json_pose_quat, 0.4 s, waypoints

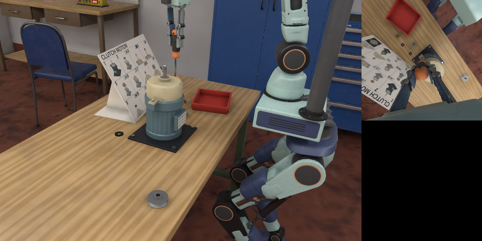R 421 123 344, -4 -3 -100, -90 43 2, 30. Base. Camera -41 1136 606, 35 -82 -46, -91 -41 4
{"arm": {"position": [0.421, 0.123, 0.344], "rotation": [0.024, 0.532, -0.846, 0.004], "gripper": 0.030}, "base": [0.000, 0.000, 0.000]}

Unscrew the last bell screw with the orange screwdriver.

{"arm": {"position": [0.420, 0.123, 0.337], "rotation": [0.020, 0.761, -0.648, 0.013], "gripper": 0.000}}
